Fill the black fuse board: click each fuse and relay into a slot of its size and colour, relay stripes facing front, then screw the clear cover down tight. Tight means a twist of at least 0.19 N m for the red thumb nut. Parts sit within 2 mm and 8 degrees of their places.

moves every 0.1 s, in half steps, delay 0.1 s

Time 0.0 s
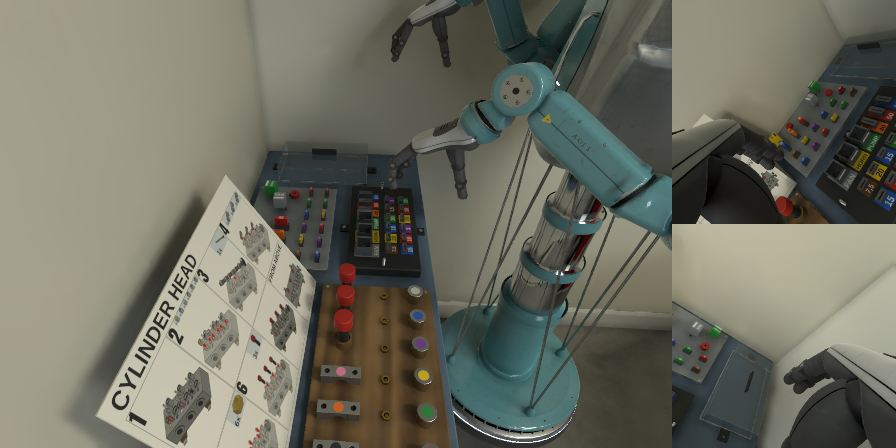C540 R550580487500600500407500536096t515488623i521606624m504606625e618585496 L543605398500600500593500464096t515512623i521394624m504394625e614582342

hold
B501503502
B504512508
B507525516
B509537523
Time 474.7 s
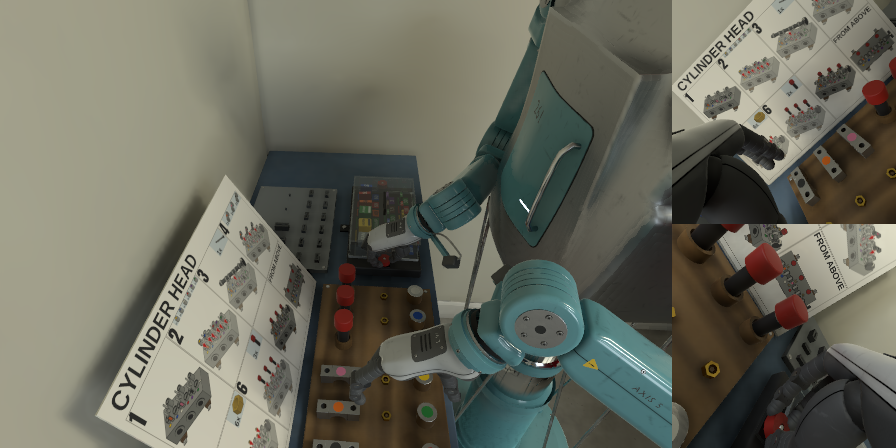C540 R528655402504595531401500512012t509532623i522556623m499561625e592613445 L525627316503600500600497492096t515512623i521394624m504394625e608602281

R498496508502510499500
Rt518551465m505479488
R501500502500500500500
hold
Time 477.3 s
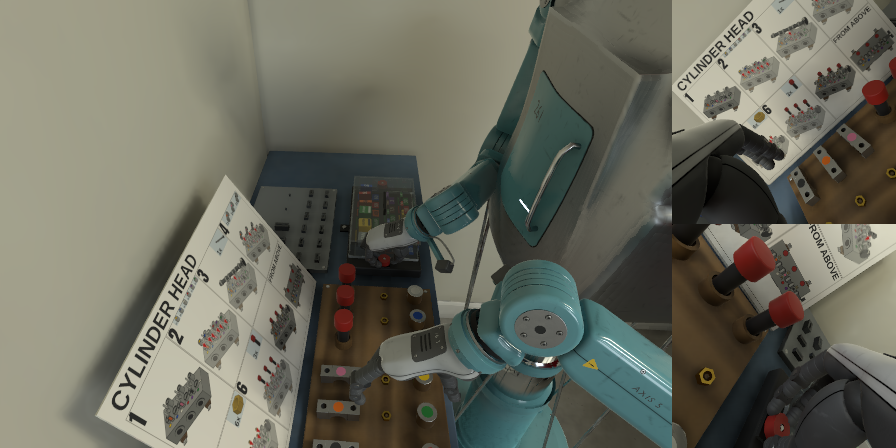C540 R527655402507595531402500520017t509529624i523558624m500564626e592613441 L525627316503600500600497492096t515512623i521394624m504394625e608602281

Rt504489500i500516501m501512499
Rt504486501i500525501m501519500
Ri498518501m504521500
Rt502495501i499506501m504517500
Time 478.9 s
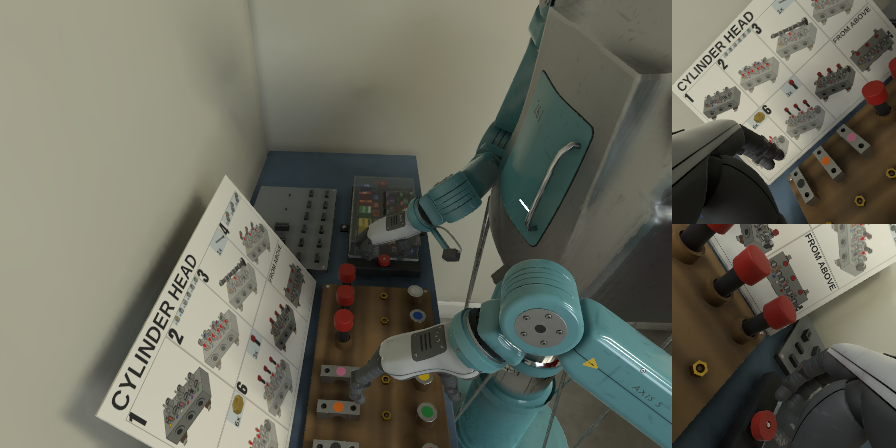C540 R527651403504595531401500511050t515514624i521579625m505580625e592613446 L525627316503600500600497492096t515512623i521394624m504394625e608602281

R493426512498500501500
R484424526494500502500e476496514
R472438548484500501500e481492540
R460454566477498501500
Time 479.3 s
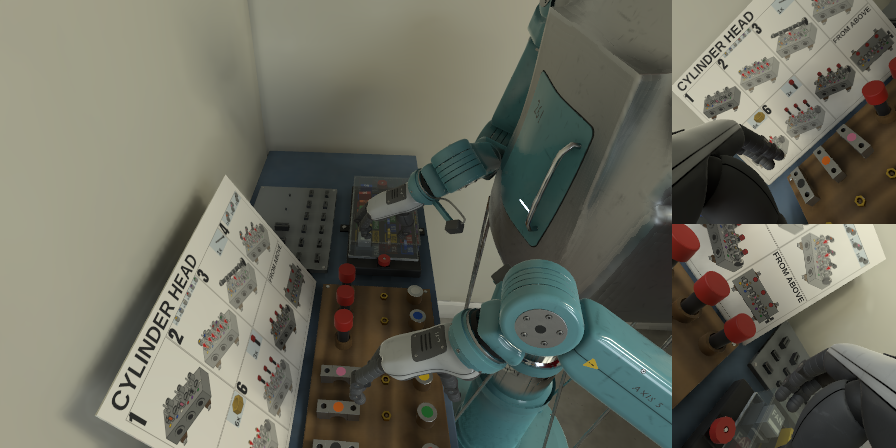C540 R525635407503596527401500510050t515514624i521579625m504579625e588612449 L525627316503600500600497492096t515512623i521394624m504394625e608602281

R456464577472496502500
R456468577472496502500
R460472566478498503500
R467478551482500502500
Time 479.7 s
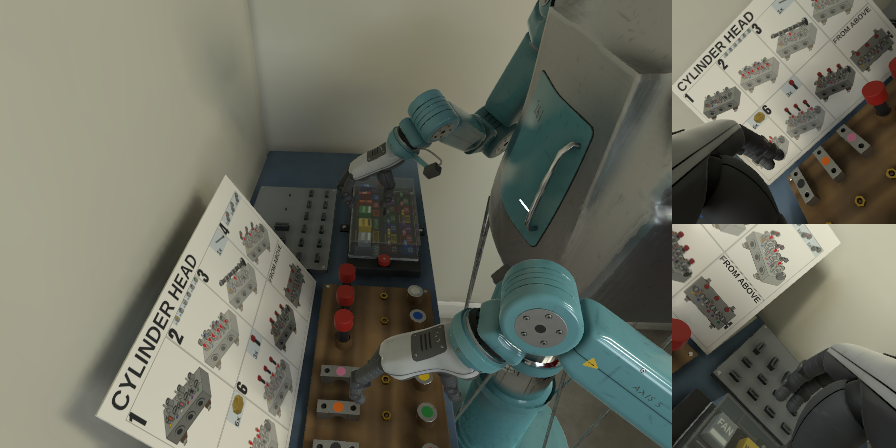C540 R516627422501600508400500508050t515514624i521579625m504579625e589609462 L525627316503600500600497492096t515512623i521394624m504394625e608602281

R479486534487500502500
R489492522
R497496509498500501500
hold
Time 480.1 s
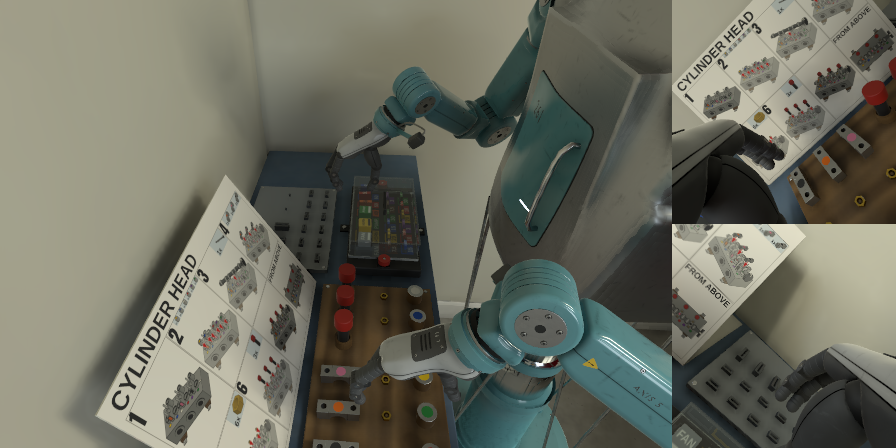C540 R512624429500600500400500508050t515514624i521579625m504579625e589607466 L525627316503600500600497492096t515512623i521394624m504394625e608602281

hold
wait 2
R500502500
hold
R502502499
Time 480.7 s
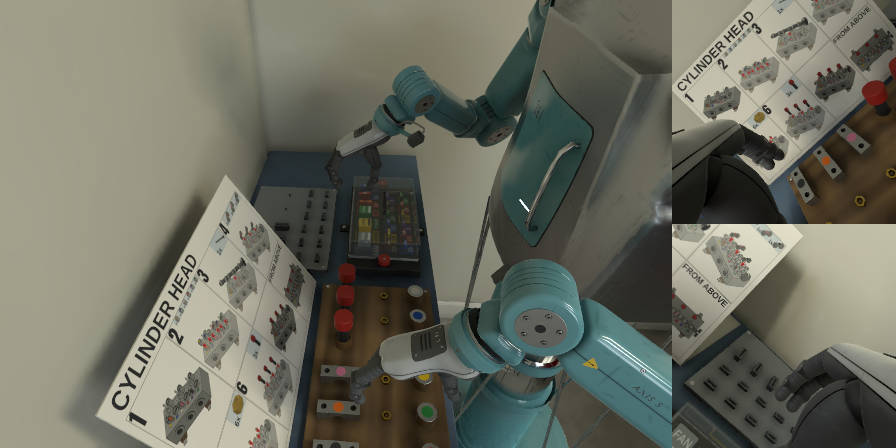C540 R512625428500600500400500508050t515514624i521579625m504579625e589607466 L525627316503600500600497492096t515512623i521394624m504394625e608602281

hold
hold
hold
hold
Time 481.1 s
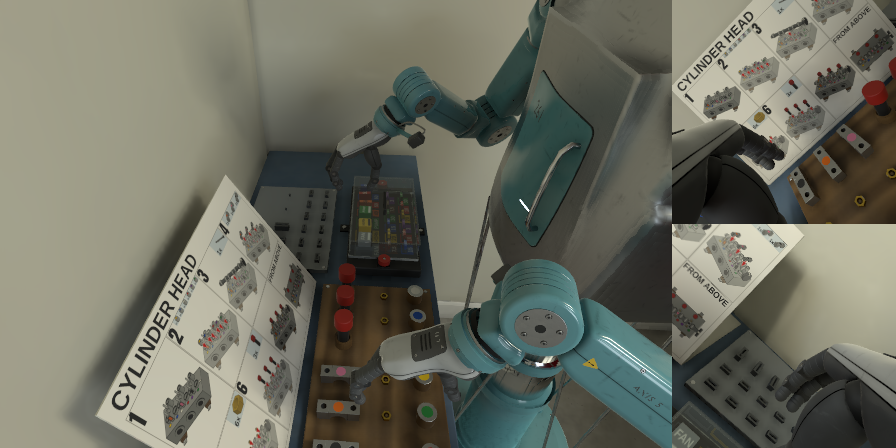C540 R512625428500600500400500508050t515514624i521579625m504579625e590608466 L525627316503600500600497492096t515512623i521394624m504394625e608602281

hold
hold
hold
hold
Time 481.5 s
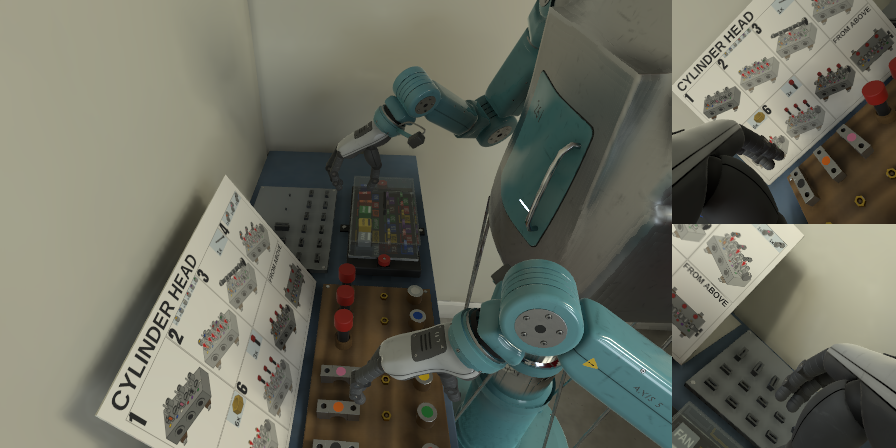C540 R512625428500600500400500508050t515514624i521579625m504579625e590608466 L525627316503600500600497492096t515512623i521394624m504394625e608602281

hold
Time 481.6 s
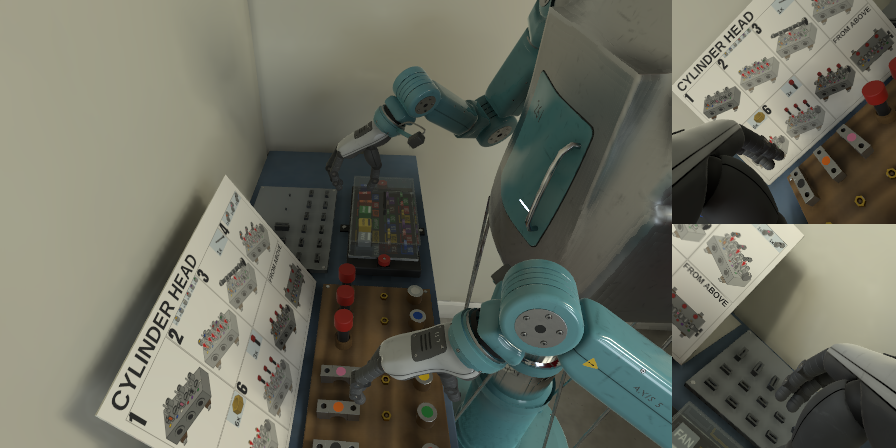C540 R512625428500600500400500508050t515514624i521579625m504579625e590608466 L525627316503600500600497492096t515512623i521394624m504394625e608602281

hold
hold
hold
hold
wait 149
done
